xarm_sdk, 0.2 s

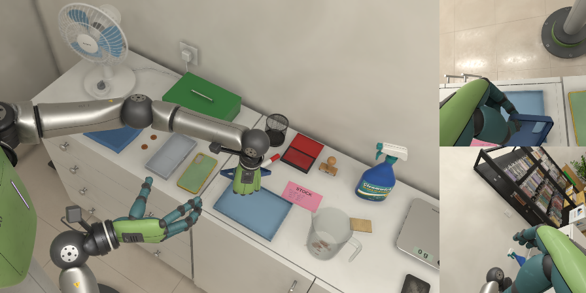R 476 -29 506, 56 83 -6, 83 -55 9, 96, tips 15 -12 123, 21 106 124, 4 106 125, -13 107 122, -28 104 102. L 657 195 185, -1 58 -81, 13 81 57, 0, tips 15 -40 123, 17 -53 124, 6 -45 63, -10 -43 56, -22 -41 51. Camera 506 -490 1270, 8 60 -80, 100 -9 3
right.set_servo_cartesian([475.7, -28.7, 505.6, 123.5, -84.0, 112.7])
right.set_gripper_position(850)
right.move_thumb(14.9, -12.0, 123.1)
right.move_index(21.1, 105.6, 124.2)
right.move_middle(3.9, 106.3, 125.3)
right.move_ring(-12.6, 106.7, 121.6)
right.move_little(-28.2, 104.3, 102.2)
left.set_servo_cartesian([656.7, 195.2, 184.8, 144.8, -4.8, 174.5])
left.set_gripper_position(0)
left.move_thumb(15.3, -40.3, 122.8)
left.move_index(16.5, -53.4, 124.2)
left.move_middle(6.5, -45.1, 62.8)
left.move_ring(-9.9, -43.1, 55.7)
left.move_little(-21.8, -41.4, 51.1)

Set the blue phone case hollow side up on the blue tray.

right.set_servo_cartesian([475.6, -28.6, 505.5, 123.7, -84.0, 112.5])
left.set_servo_cartesian([674.3, 198.9, 171.3, 142.8, -2.0, 165.7])
left.move_thumb(18.0, -53.2, 117.9)
left.move_index(18.8, -39.7, 118.3)
left.move_middle(6.4, -44.6, 62.9)
left.move_ring(-10.0, -42.5, 55.9)
left.move_little(-21.0, -40.6, 51.2)
